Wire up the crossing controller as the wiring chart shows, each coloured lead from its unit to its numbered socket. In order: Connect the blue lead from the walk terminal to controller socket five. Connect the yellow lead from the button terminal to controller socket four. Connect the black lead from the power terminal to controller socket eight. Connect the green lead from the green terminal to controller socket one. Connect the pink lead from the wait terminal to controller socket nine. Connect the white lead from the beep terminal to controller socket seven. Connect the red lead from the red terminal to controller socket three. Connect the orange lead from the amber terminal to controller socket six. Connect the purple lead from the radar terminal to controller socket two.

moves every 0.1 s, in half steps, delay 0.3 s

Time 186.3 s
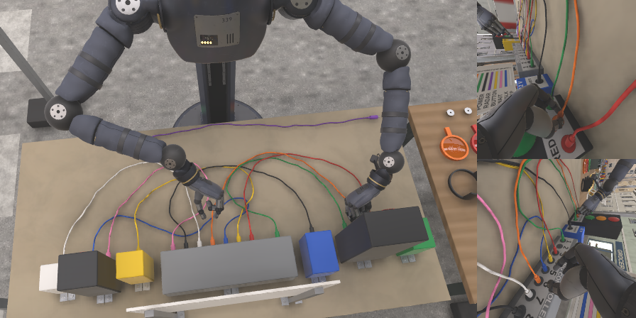C568 R483790326499568426598514511011t515528624i515565625m506544574r490540566l479539560e387733381 L601807324517566427598486510000t514464623i518442624m507455562r490457555l478458551e618733428

L500496486
hold
L501494484
hold
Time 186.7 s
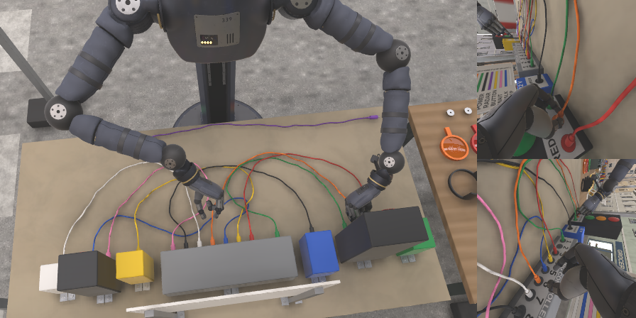C568 R483790326499568426598514511011t515528624i515565625m506544574r490540566l479539560e387733381 L601807324517566427598486510000t514463623i518442625m507455562r490457555l478458551e618733428

hold
hold
L499498490
L499500497t501482493i501519492
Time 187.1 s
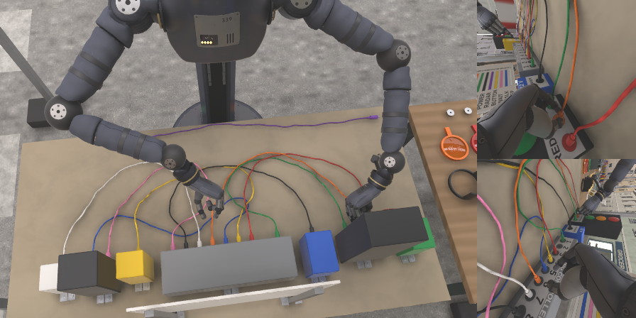C568 R483790326499568426598514511011t515528624i515565625m506544574r490540566l479539560e387733381 L601806324517567427598486510000t513463623i518442625m507455562r490457555l478458551e618733428

Lt500494498i500507498
Lt501501500i501499500
Lt501502500i501498500
Lt501502500i501497500
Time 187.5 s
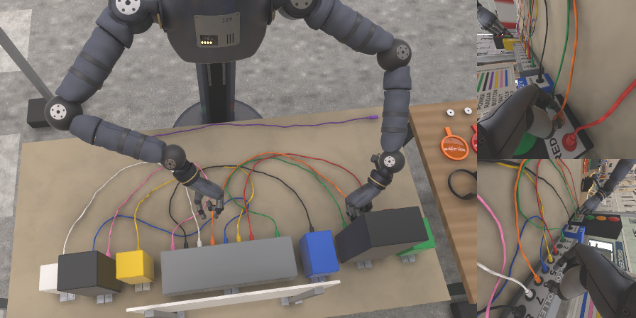C568 R483791326498568426598514511011t515528624i515565625m506544574r490540566l479539560e387733381 L601806324517566427598486511000t512463623i517442624m507455562r490457555l478458551e618733429

hold
hold
Lt501502500m500501502r500501502l500501501
Lt501503501i498499500m500501506r500501504l500502504
